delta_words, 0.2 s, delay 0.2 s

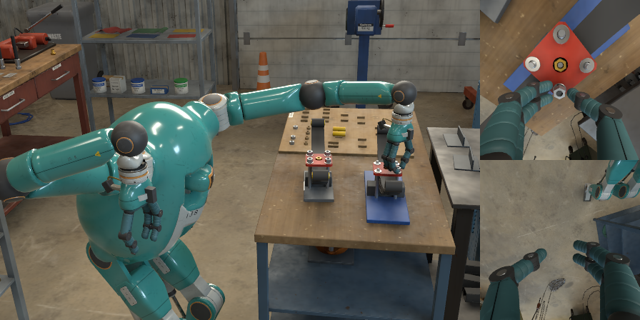R -234 653 1045, 0 100 0, 42 0 91, 40, tips 0 -29 145, 12 28 146, -12 28 146. L 458 760 1595, 0 100 1, 83 -1 56, 21, tips 0 19 145, 12 -19 146, -12 -19 146. Base. Camera 886, -1 41 91, 100 4 0

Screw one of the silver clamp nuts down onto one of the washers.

R right 0 open 1t500500500i500500500m500500500 L left 1 away 1 ccw 52 tipright 1 open 1t500500500i500499500m500500500 B500500500
